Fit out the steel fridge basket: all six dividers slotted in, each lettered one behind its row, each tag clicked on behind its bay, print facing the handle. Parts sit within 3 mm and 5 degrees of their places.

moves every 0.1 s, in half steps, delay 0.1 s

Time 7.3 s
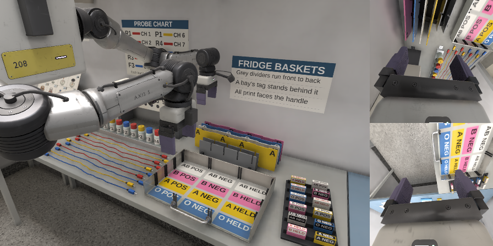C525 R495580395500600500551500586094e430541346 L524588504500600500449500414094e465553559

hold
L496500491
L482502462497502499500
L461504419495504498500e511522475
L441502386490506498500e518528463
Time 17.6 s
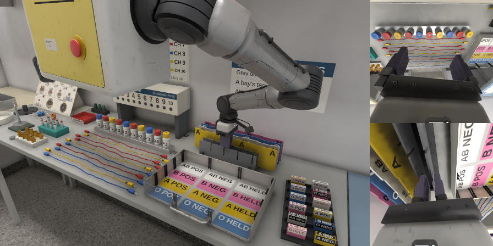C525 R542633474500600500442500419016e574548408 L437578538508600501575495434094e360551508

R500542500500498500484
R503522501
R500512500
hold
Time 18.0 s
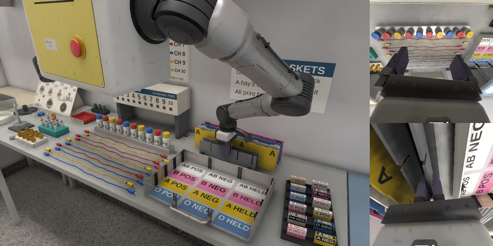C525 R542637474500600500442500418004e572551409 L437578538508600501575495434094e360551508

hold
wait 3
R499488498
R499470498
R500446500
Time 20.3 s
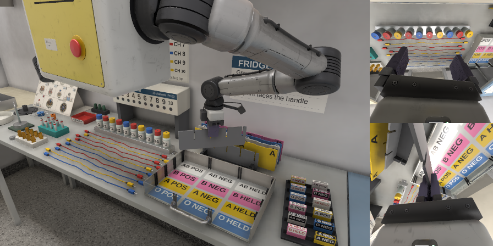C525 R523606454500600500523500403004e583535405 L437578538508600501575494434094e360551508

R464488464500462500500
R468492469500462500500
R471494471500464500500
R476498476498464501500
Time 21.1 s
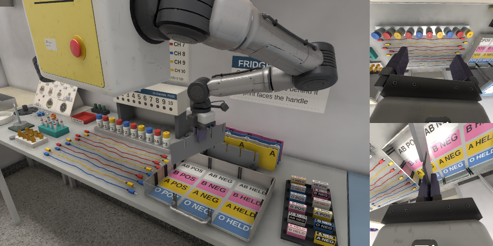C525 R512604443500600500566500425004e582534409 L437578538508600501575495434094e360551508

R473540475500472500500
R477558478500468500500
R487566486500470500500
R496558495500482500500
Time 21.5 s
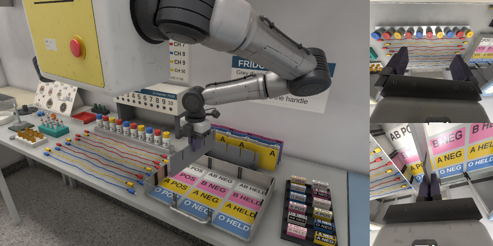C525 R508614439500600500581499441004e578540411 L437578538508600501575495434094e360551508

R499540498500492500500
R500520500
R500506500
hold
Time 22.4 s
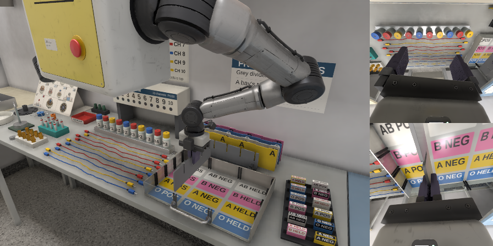C525 R508623438500600500584500446004e576543411 L437578538508600501575495434094e360551508

R500518500
R500516500
R499510498
hold
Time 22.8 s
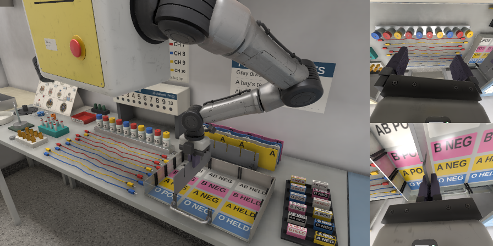C525 R507627438500600500584500446004e575545410 L437578538508600501575495434094e360551508

hold
hold
R500512500
R500528500
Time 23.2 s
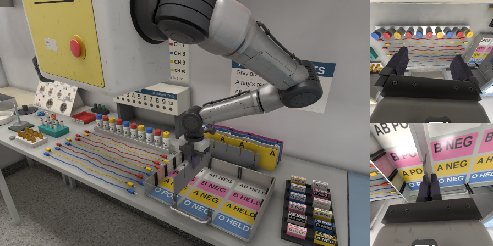C525 R507628438500600500584500446004e575545410 L437578538508600501575494434094e360551508

R500542500
R500546500
R500538500
R500526500
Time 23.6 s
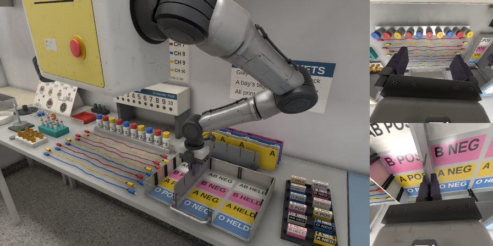C525 R507638438500600500584500446004e572550410 L437578538508600501575495434094e360551508

hold
R502506499
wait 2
R500504500500500500512
R500502500
hold
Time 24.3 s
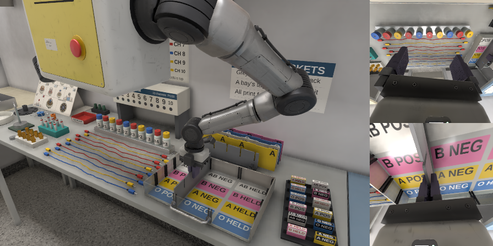C525 R507638438500600500584500446004e572550410 L437578538508600501575494434094e360551508

hold
hold
hold
hold
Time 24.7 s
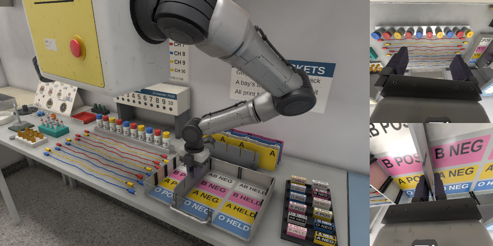C525 R507638438500600500584500446016e572550410 L437578538508600501575494434094e360551508

hold
R500486500
R503468501
R503440503500506500500
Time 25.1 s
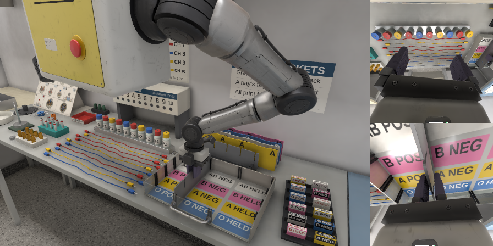C525 R507635438500600500584500446016e573549410 L437578538508600501575495434094e360551508

R504420505500516500500
R512410512500524500500
R521412521500530500500
R526432528500528500500e523458498
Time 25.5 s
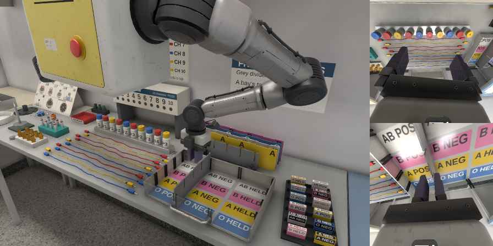C525 R511615441500600500572500431016e579541408 L437578538508600501575494434094e360551508

R525456526500524500500
R521474521500524500500
R517484518498528501500
R521486521498534501500
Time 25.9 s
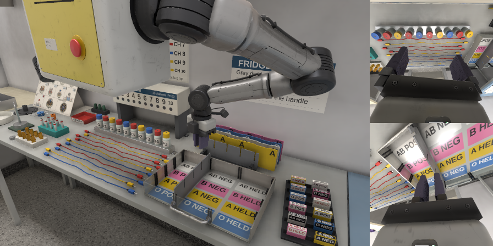C525 R515610445500600500560500420016e581536407 L437578538508600501575494434094e360551508

R525486526500536500500
R530488532500536500500
R533490538500536500500
R539490542502538499500
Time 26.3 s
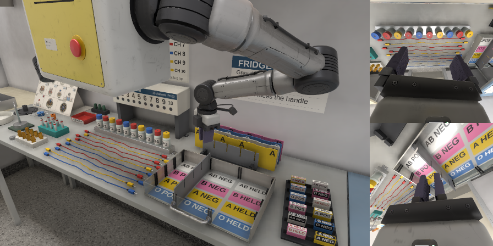C525 R521607453500600500534500406016e583535406 L437578538508600501575495434094e360551508

R542490544500538500500
R545490545500536500500
R543490546500536500500
R543492546500536500500
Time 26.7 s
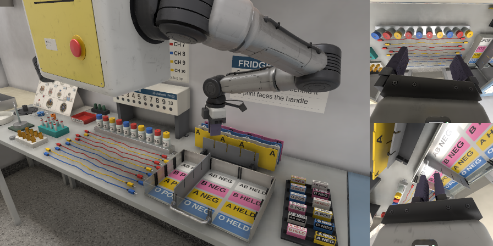C525 R530605462500600500510500401016e583533405 L437578538508600501575495434094e360551508

R542492544500536500500
R538494540502536499500
R534496535501536497500
R527502530500536500500
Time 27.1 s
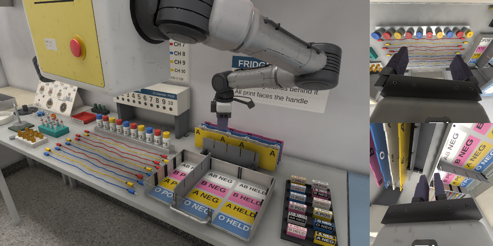C525 R538604470500600500484500401016e583533407 L437578538508600501575495434094e360551508

R522504525500536500500e497500508
R517506518500530500500
R516508517500524500500
R519524522500522500500
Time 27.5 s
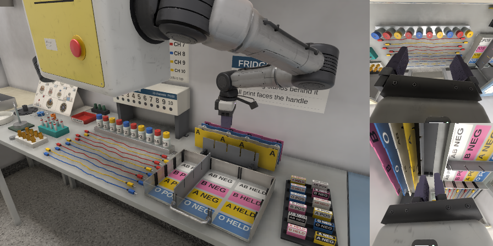C525 R542605475500600500462500408016e582534408 L437578538508600501575495434094e360551508

R526544528500524500500
R522564525500528500500
R516574515500528500500
R507564506502518499500
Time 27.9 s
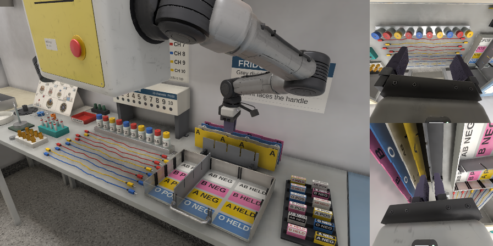C525 R547619480499600499443499418016e578541411 L437578538508600501575495434094e360551508

R503544501
R501520502
R500508500
R500500500500500500500
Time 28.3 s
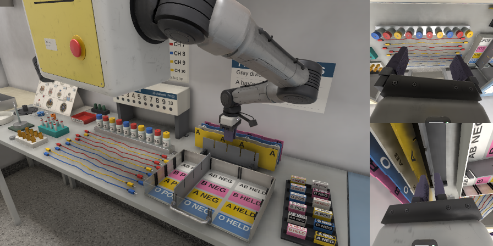C525 R547623480500600500442500418016e576544411 L437578538508600501575495434094e360551508

hold
R500502500
R500522500
R500546500
R500564500
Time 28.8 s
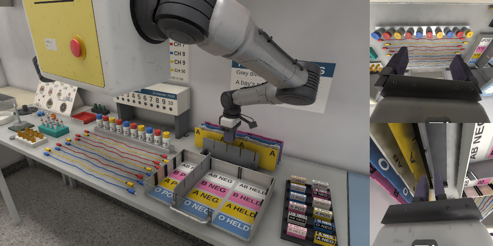C525 R547628480500600500442500418016e574546411 L437578538508600501575495434094e360551508

R498564501500500500484
R500544500
R500520500
hold
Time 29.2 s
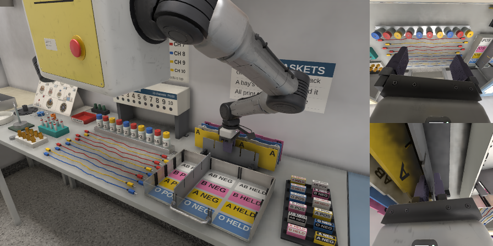C525 R547637480500600500442500418013e570551413 L437578538508600501575495434094e360551508

R500502500
hold
hold
hold
R500486500e508488503
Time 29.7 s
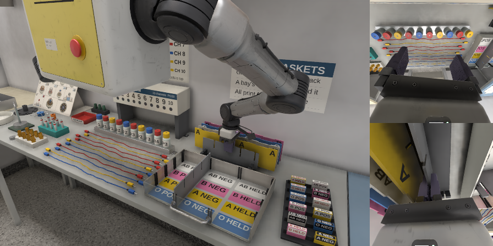C525 R547637480500600500442500418004e570551413 L437578538508600501575494434094e360551508

R500468500
R502436499500498500500
R501410497500494500500
R497396488500480500500
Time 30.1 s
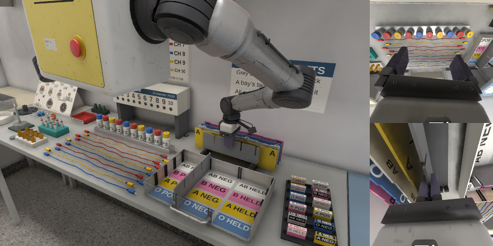C525 R547625480500600500444500417004e575545411 L437578538508600501575494434094e360551508

R495400476498470501500
R493420466498470501500e537450474
R492444459498476501500e528462474
R493468466500476500500e519476478
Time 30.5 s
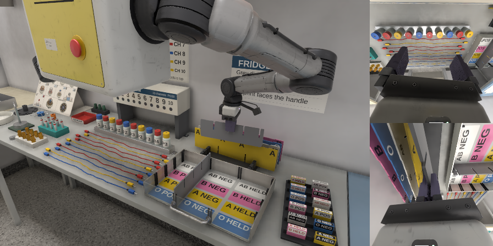C525 R546608473500600500461500408004e583535406 L437578538508600501575494434094e360551508

R495482474500474500500
R493488475500468500500
R494486468500464500500
R492488458500464500500
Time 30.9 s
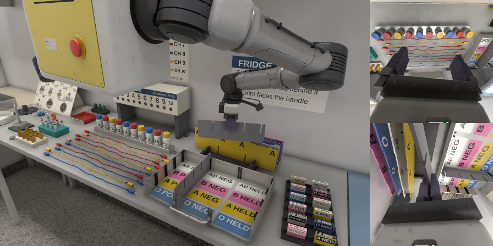C525 R544605467500600500483500401004e585532402 L437578538508600501575494434094e360551508

R490490450498464501500
R487492442498462501500
R486494436500462500500
R487494433500462500500
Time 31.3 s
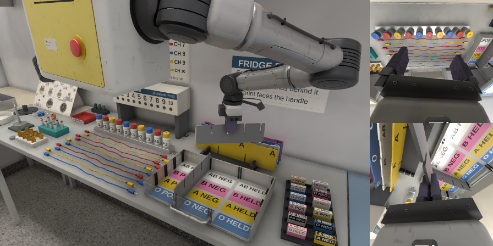C525 R541603453500600500514500401004e588529394 L437578538508600501575494434094e360551508

R487494433500462500500
R487494433500462500500
R485494434500462500500
R487496438498462501500e508484465
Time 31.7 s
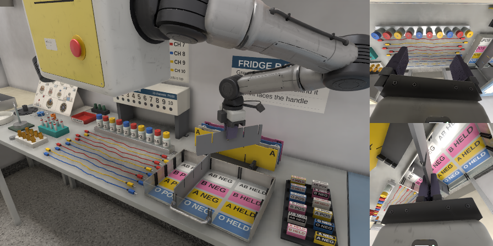C525 R538602439500600501541500409004e591527384 L437578538508600501575494434094e360551508

R489498443498464501500e506484471
R492502453500464500500
R491506462500464500500
R494506472500468500500
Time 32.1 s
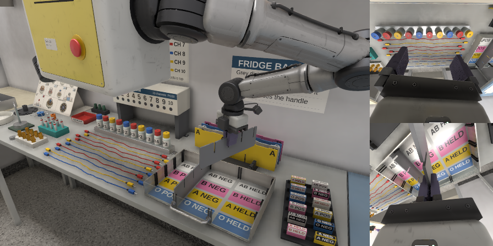C525 R537602430500600500562500421004e592524379 L437578538508600501575494434094e360551508

R496508478500472500500
R493522470498476501500
R491542460498478501500
R492564464500474500500
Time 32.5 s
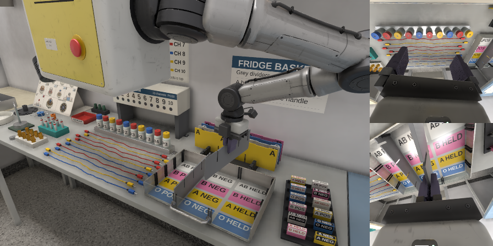C525 R535607424500600500575500434004e591526376 L437578538508600501575494434094e360551508

R495578474500472500500
R497568488500480500500
R498546496
R502520499
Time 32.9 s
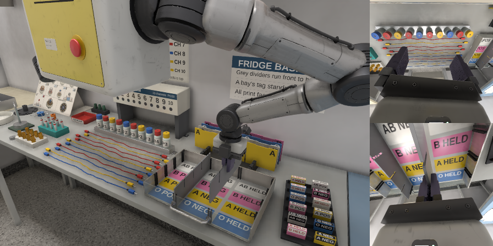C525 R535621421500600500584500446004e589532377 L437578538508600501575495434094e360551508

hold
hold
R500500500
hold
R500506500
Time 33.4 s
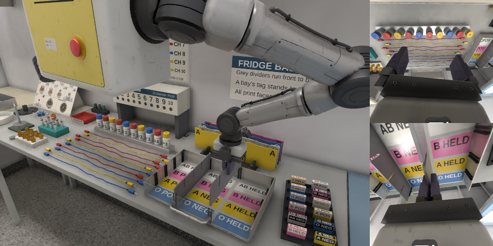C525 R535622420500600500584500446004e589532377 L437578538508600501575495434094e360551508

R501512502
R500516500
R500516500
R500518500
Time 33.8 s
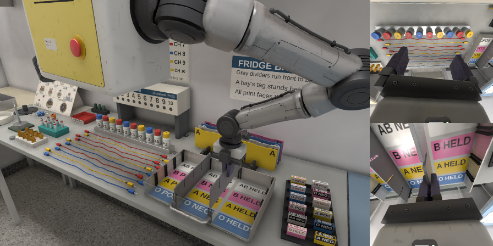C525 R535625420500600500584500446004e588534378 L437578538508600501575495434094e360551508

R500516500
R500510500
hold
hold
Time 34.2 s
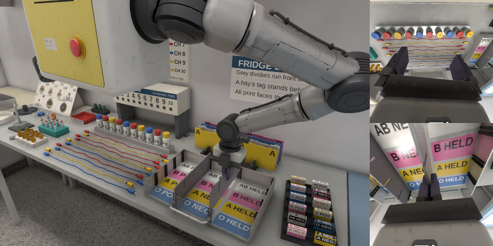C525 R535627421500600500584500446004e588535378 L437578538508600501575495434094e360551508

hold
R500514500
R500528500
R500542500
R500546500
